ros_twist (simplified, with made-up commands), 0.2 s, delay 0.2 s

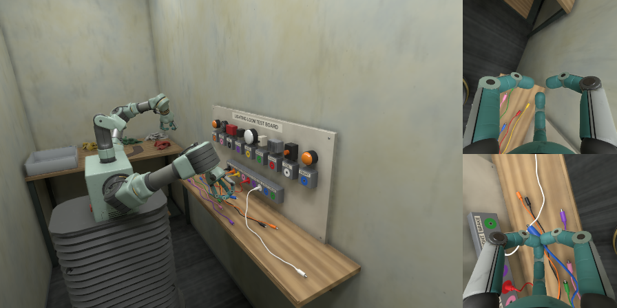R 465 -283 111, 38 -50 -78, -47 62 -63, 2, tips 0 -7 129, 9 3 132, -9 3 132. L 435 484 283, 29 51 -81, 40 71 58, 22, tips 0 19 133, 16 -10 133, -17 -9 133. Base. Camera 4 -1182 640, 44 84 -31, 88 -48 -4

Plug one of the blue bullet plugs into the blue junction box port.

right_twist: {linear: {x: 0.073, y: -0.030, z: 0.026}, angular: {x: -0.04, y: -0.07, z: 0.66}}
right_gripper: {position: 0.000}
right_thumb: {thumb_x: 0.000, thumb_y: 0.000, thumb_z: 0.000}
right_index: {index_x: 0.000, index_y: 0.000, index_z: 0.000}
right_middle: {middle_x: 0.000, middle_y: 0.000, middle_z: 0.000}
left_twist: {linear: {x: 0.000, y: 0.000, z: 0.000}, angular: {x: 0.00, y: 0.00, z: 0.00}}
left_gripper: {position: 0.022}
left_thumb: {thumb_x: 0.000, thumb_y: 0.000, thumb_z: 0.000}
left_index: {index_x: 0.000, index_y: 0.000, index_z: 0.000}
left_middle: {middle_x: 0.000, middle_y: 0.000, middle_z: 0.000}
cmd_vel: {linear: {x: 0.000, y: 0.000}, angular: {z: 0.00}}
